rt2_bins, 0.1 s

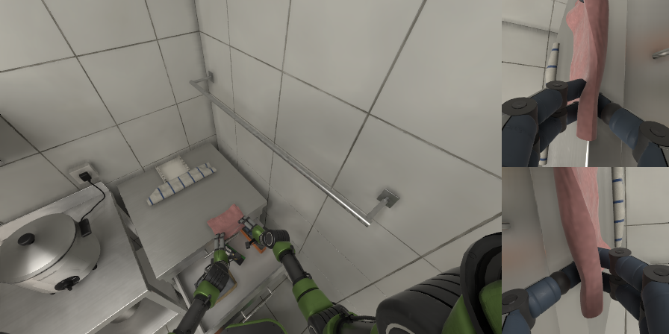R 570 -35 284, 76 60 -26, 24 13 96, 0, tips 0 -7 142, 12 10 145, -12 9 145. L 511 69 285, 97 -3 -23, -24 -13 -96, 0, tips 0 9 146, 12 -6 147, -12 -6 148. Base. Head -8 48. Camera 111 -11 1195, 66 -9 -74, -14 -99 0

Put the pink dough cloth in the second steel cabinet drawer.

0 124 129 133 126 131 128 255 128 128 128 128 128 128 128 128 128 123 128 134 126 131 128 255 128 128 128 128 128 128 128 128 128 128 128 128 128 128
